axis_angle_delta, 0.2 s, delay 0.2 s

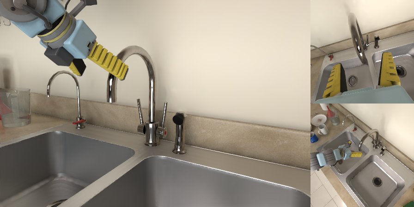R 606 -173 439, 81 1 -58, 0 -100 -2, 92. Camera 218 -515 475, 86 46 -20, 48 -88 2

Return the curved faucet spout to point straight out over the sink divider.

position: -3.7 -0.9 -0.4; rotation: 0.51 -0.36 0.78 4.9
